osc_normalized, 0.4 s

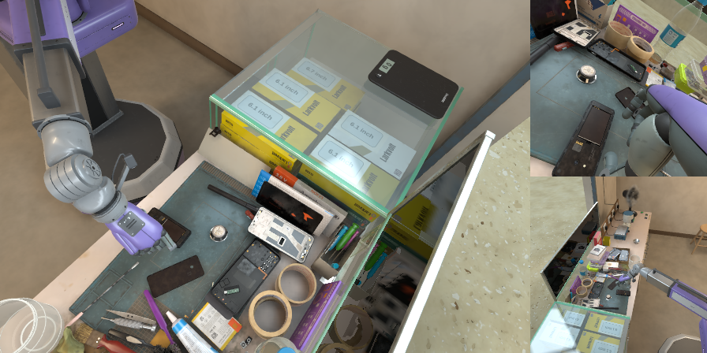R 691 -270 798, -7 17 -98, 100 -3 -7, 30, tips 16 14 108, 15 82 109, 7 37 86, -9 31 78, -18 32 70. Camera 955 -372 1498, -20 47 -86, 80 59 13

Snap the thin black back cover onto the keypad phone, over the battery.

[0.259, -0.297, -0.008, -0.091, -0.034, -0.417, 0.34, 0.000, 0.000, 0.000, 0.000, 0.000, 0.000, 0.000, 0.000, 0.000, 0.000, 0.000, 0.000, 0.000, 0.000, 0.000]
